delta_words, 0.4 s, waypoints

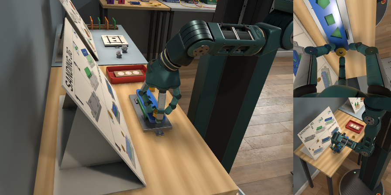R 69 377 557, 2 100 0, 85 -2 -53, 43, tips 0 -30 152, 26 15 152, -25 15 152. Base. Camera 432, 5 51 86, 100 -9 0

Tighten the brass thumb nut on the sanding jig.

R left 2 up 1 ccw 30 tipleft 1 close 14t500506500i493496499m506497499 B500500500
